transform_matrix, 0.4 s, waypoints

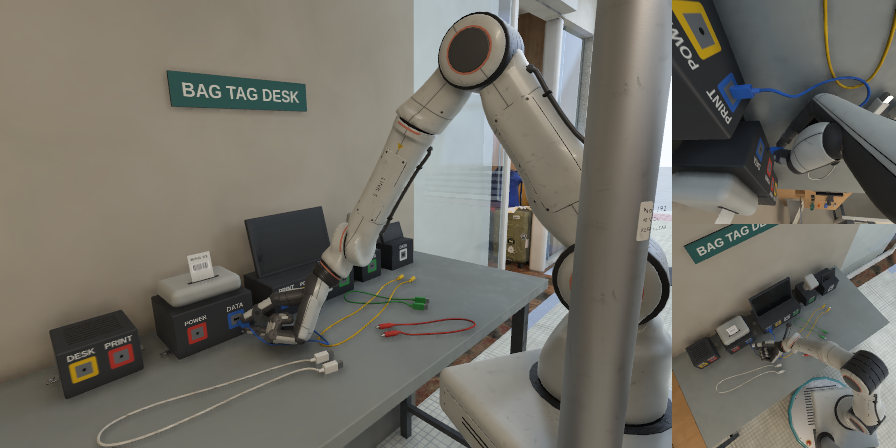R 466 482 897, 22 96 -14, -19 -9 -98, 0, tips 21 53 177, 23 78 179, 9 64 88, -14 61 79, -32 60 71. Base. Camera -303 465 1268, 95 -23 -20, -25 -97 -5
matrix: 0.956 -0.190 0.225 0.466 -0.246 -0.095 0.965 0.482 -0.162 -0.977 -0.138 0.897; gripper: 0.000; thumb: 0.021 0.053 0.177; index: 0.023 0.078 0.179; middle: 0.009 0.064 0.088; ring: -0.014 0.061 0.079; little: -0.032 0.060 0.071
base: 0.000 0.000 0.000

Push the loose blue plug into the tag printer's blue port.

matrix: 0.955 -0.190 0.228 0.476 -0.250 -0.096 0.964 0.486 -0.162 -0.977 -0.139 0.897; thumb: 0.023 0.067 0.173; index: 0.026 0.064 0.174; ring: -0.014 0.061 0.078; little: -0.031 0.060 0.072
